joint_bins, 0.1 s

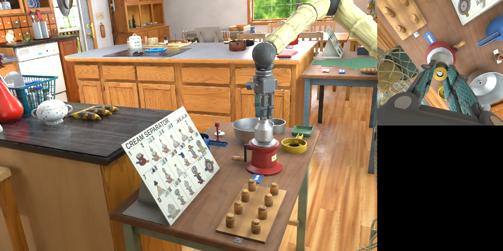R joints 132 32 58 120 -61 -69 28, 588 -52 236, -1 0 -100, 70 -71 0, 28. Torso joints 527. Base. Camera 206 1205 668, 47 -82 -34, -88 -48 -7

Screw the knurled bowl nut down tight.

134 125 122 128 133 133 165 0 127 128 128 128
